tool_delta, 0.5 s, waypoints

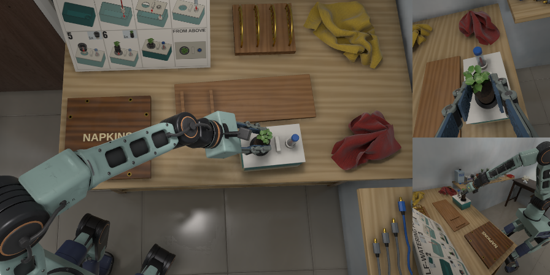R 140 946 235, 70 70 11, 16 0 -99, 36. Base. Camera 1105, 0 97 25, 100 0 0

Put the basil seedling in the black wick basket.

R493500507500500500499 B500500500
